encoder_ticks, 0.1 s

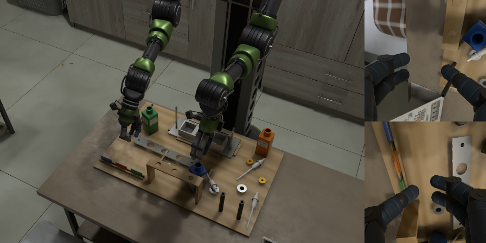R joints -14 30 56 -13 -47 -160, 698 -88 159, 0 0 -100, -100 1 0, 14, tips 0 -16 146, 12 15 147, -12 15 147. L joints 0 37 65 0 -113 0, 728 219 277, 48 0 -88, -88 0 -48, 40, tips 0 29 145, 12 -28 147, -12 -28 147. Torso joints 813. Base. Camera 1466 559 1298, -60 -33 -73, -50 87 1
1888,2386,2686,1901,1512,225,14,0,-16,146,12,15,147,-12,15,147,2047,2465,2791,2048,760,2049,40,0,29,145,12,-28,147,-12,-28,147,813,0,0,2048

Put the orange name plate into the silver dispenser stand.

1886,2381,2696,1899,1508,227,15,0,-17,146,12,15,147,-12,15,147,2049,2460,2800,2048,757,2047,40,0,29,146,12,-28,147,-12,-28,147,813,29,-27,2061
